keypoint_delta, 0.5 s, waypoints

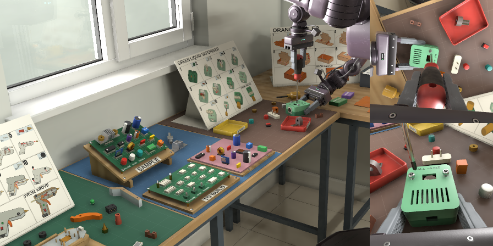R 441 720 1983, -81 45 -38, -42 0 91, 66. L 419 524 1950, -1 100 0, -87 -1 -49, 31. Base. Camera 1478, -2 36 93, 100 6 0

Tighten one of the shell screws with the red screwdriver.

R500501500495499509504499491 L507501497509499505492499495 B500500500
